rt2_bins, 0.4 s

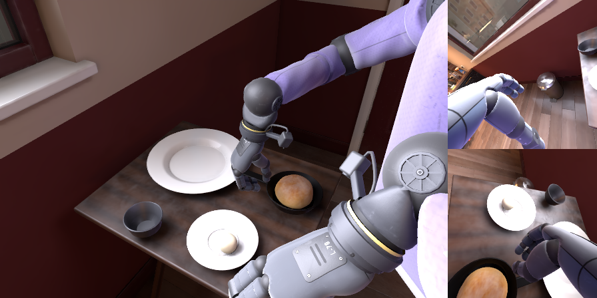R 319 -362 859, -48 0 -88, 88 0 -48, 12, tips 17 26 105, 26 54 106, 7 54 106. L 413 -26 1010, 0 0 -100, -100 0 0, 83, tips 17 11 104, 26 -92 107, 7 -92 107. Camera 515 132 1364, -18 -76 -62, -97 24 -2

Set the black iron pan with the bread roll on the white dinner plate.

0 115 130 102 128 128 128 215 128 128 128 128 128 128 128 128 128 128 128 128 128 128 128 0 128 128 128 128 128 128 128 128 128
